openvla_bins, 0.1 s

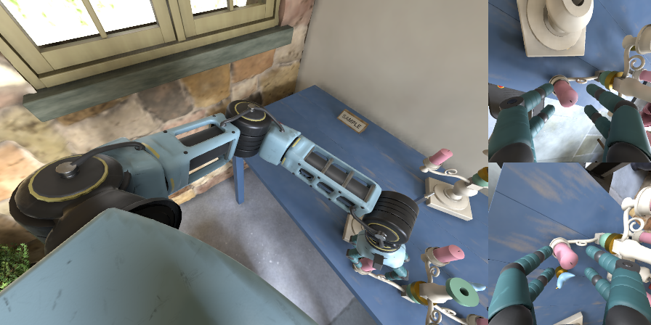R 555 348 392, -32 40 86, -82 -58 -3, 47, tips 19 -32 131, 19 31 131, -19 31 131, -19 -31 131. L 322 246 469, 32 69 64, 81 15 -57, 46, tips 18 32 131, 19 -31 131, -19 -31 131, -19 31 131. Base. Camera 1421, 0 -59 -81

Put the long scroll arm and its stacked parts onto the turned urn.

128 133 135 128 128 128 107 128 128 128 128 128 128 128 128 128 128 128 128 128 133 135 128 128 128 106 128 128 128 128 128 128 128 128 128 128 128 128 128 128 128
